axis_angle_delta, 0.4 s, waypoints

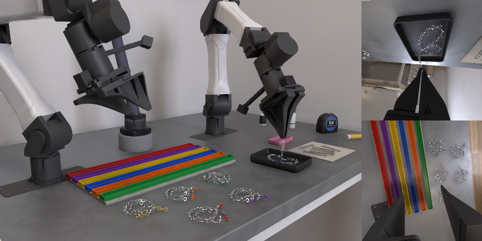R 209 -161 166, 24 32 -92, 97 -3 25, 75. L 377 168 80, 56 -17 -81, 30 96 0, 5. Camera 774 -610 286, -68 70 -20, 72 69 0

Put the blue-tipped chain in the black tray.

left position: 0.1 0.0 -4.2; rotation: 0.39 0.87 0.29 0.2; gripper: 0.0
